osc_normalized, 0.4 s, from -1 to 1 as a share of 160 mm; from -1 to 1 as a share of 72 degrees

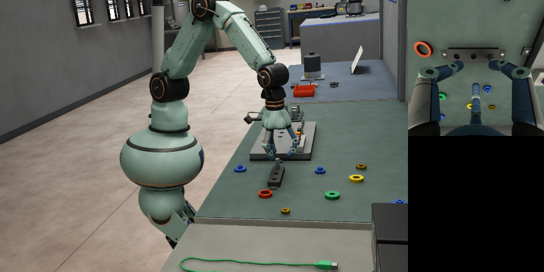R 307 -384 67, 0 1 -100, 76 65 1, 54, tips 0 -35 146, 31 18 146, -31 17 146. Base. Camera 30 -1770 572, 3 96 -29, 99 -7 -11

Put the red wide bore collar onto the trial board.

[-0.290, -0.500, -0.108, 0.000, 0.000, 0.000, 0.24, 0.000, 0.000, 0.000, 0.000, 0.000, 0.000, 0.000, 0.000, 0.000, 0.000, 0.000, 0.000]
